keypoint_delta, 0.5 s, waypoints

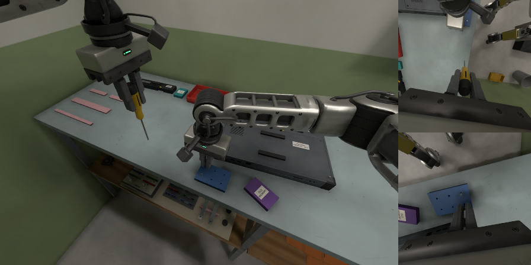R 21 420 273, 0 100 0, -90 0 43, 6. L -139 213 296, 2 100 0, -47 0 -88, 21. Base. Camera 1307, 0 72 69, 100 0 0

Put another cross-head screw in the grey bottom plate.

R569452517493500498507500499 L500500500510500519490500481 B500500500
